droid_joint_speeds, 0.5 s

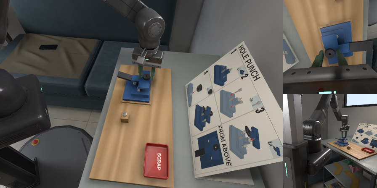R joints 6 48 82 0 49 126, 581 -124 872, 0 0 -100, -74 67 0, 38. Torso joints 464. Camera 312 -538 1346, 33 55 -77, 87 -48 3

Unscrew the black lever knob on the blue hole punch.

[0.00, 0.00, 0.00, 0.00, 0.01, 0.85, 0.85, 0.000]
